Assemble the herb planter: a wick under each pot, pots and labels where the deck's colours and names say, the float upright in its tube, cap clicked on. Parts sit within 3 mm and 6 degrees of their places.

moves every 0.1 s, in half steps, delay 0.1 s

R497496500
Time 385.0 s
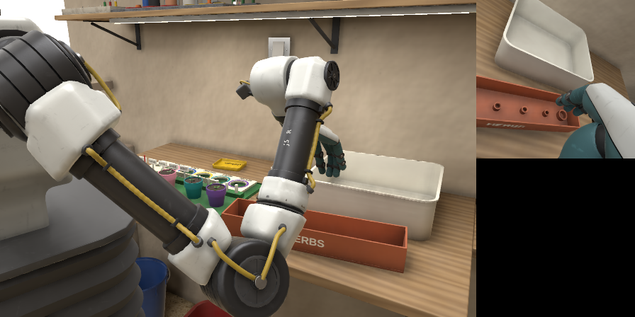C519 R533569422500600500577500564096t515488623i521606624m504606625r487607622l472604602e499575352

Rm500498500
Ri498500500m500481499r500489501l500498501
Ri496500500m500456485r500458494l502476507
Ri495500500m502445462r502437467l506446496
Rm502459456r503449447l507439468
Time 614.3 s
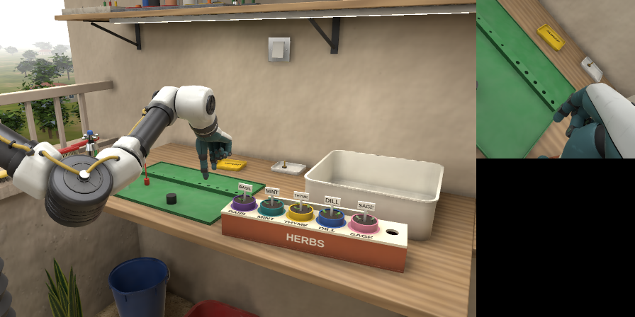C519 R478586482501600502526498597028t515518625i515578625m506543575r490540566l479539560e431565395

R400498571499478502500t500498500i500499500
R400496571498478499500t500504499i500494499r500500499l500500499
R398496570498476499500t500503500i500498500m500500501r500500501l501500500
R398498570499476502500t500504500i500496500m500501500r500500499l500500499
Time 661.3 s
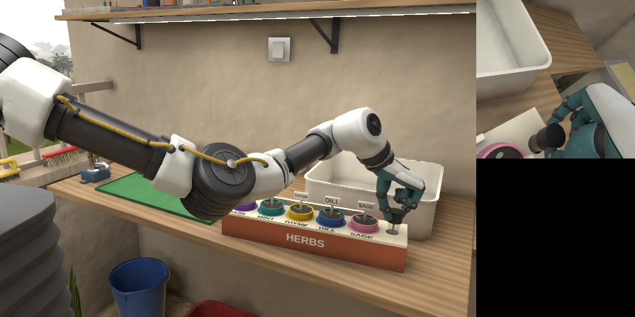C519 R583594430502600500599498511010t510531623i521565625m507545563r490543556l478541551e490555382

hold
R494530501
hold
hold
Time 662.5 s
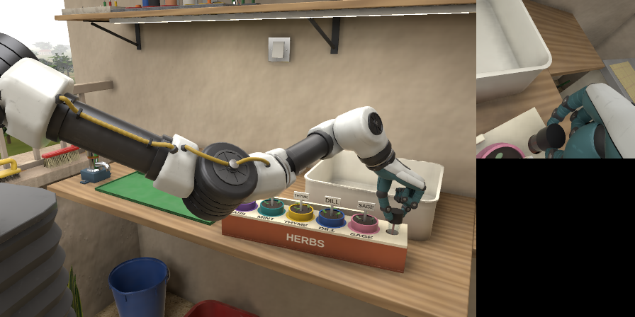C519 R583594430501600500599499511009t509531623i521565625m507545563r490543556l478541551e490555382

R496498499
R496496499
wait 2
Rt504515496i498485495
Rt501500500i500499500
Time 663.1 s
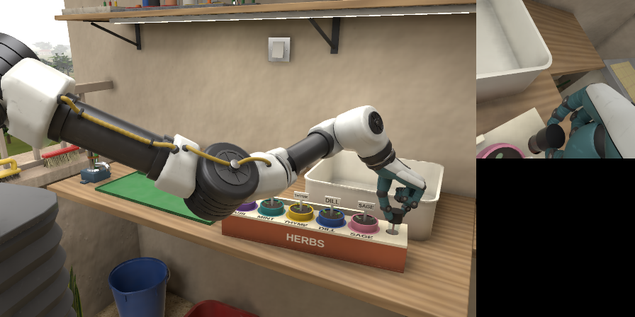C519 R583594430500600500599500511009t509531623i521565625m507545563r490543556l478541551e490555382

Rt500498500i501502500
Rt500497499i501504500
Rt502492500i499507500m500499503r500499502l500499501
Rt505492501i498508501m500498506r500500504l501498505
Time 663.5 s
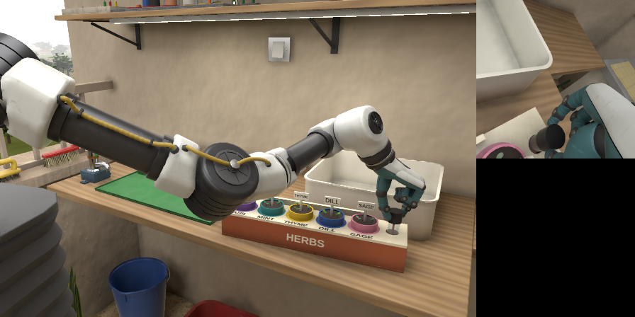C519 R583594430500600500599500511014t508528623i521567625m507545563r490543556l478541551e490555382

Rt505495501i496504500m500498507r500499504l501499504
Rt504498501i496500500m499499507r500497504l501498504
Rr500498504l501499504
Ri498499500m500501503r500499505
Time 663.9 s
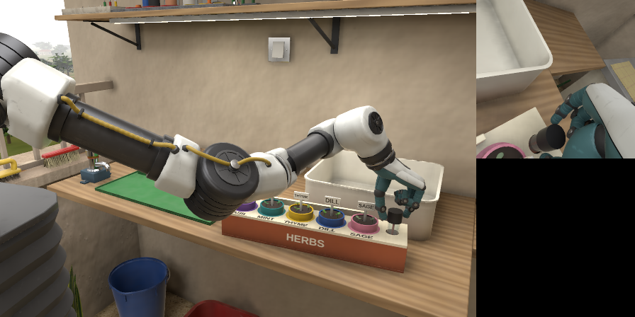C519 R583594430500600500599500511023t513520624i517574625m507543571r490541561l478540555e490555382

Rl500501503
Rt501501500m500500501l500500501
Rr500500501l500500501
R497494498
R497484498
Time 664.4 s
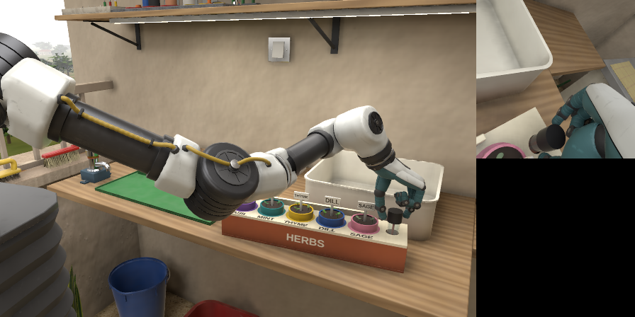C519 R583594430500600500599500511022t515521624i515573625m506543574r490540566l479539559e490555382

R496470499t500494500i500506500
R496452499t500488500i500512500
R496438499
R497432498i500506500
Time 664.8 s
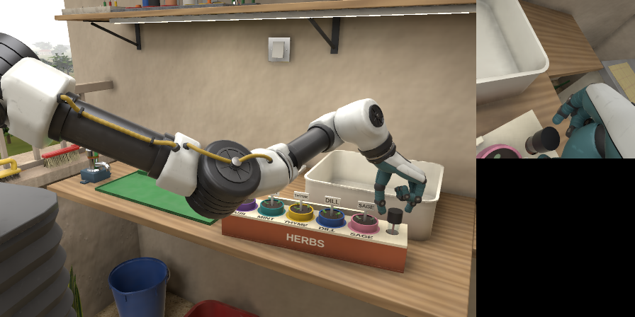C519 R583589430500600500599500511030t515516625i515578625m506543574r490540566l479539559e491553382

R497434498t500498500
R497448498
R496464499
R496480499
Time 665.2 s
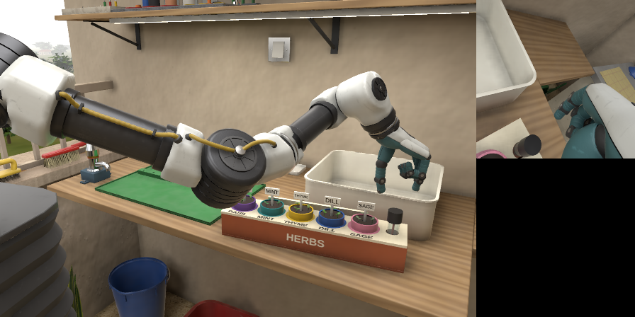C519 R583577430500600500599500511040t515509624i515584625m506543574r490540566l479539559e493549382

hold
hold
hold
hold
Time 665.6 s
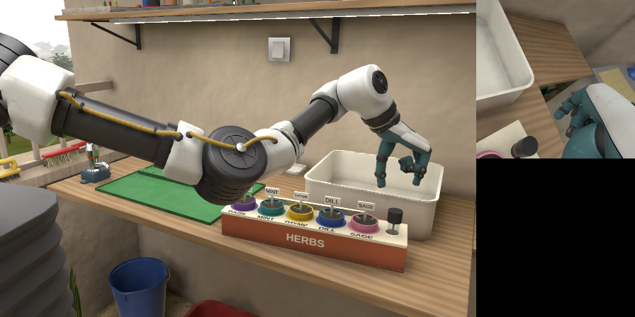C519 R583575430500600500599500511039t515509624i515584625m506543574r490540566l479539559e494548382

hold
hold
hold
hold
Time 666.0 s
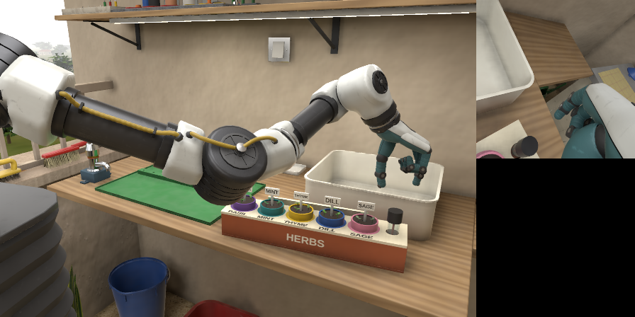C519 R583575430500600500599500511039t515509624i515584625m506543574r490540566l479539559e494548382

hold
hold
hold
hold
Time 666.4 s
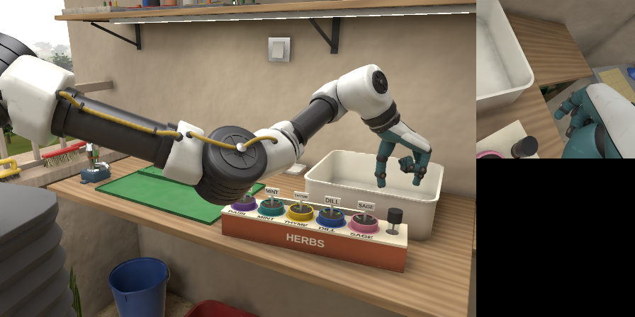C519 R583575430500600500599500511039t515509624i515584625m506543574r490540566l479539559e494548382

done
